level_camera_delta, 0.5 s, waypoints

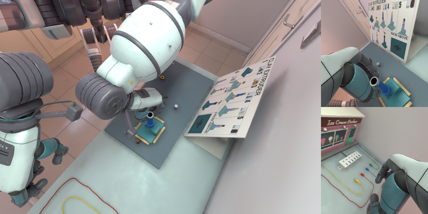R -246 430 37, 0 100 0, -38 0 -93, 18, tips 24 32 134, 26 85 135, 8 54 93. L -12 518 241, 0 100 -1, -74 -1 -67, 21, tips 22 -38 153, 34 -82 154, 9 -77 155. Camera 689, 5 88 47, 100 -6 0

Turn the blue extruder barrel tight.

R500500500500500500501t500500500i499500500m500500500 L500500500500518500482t500492498i499503499m499505499
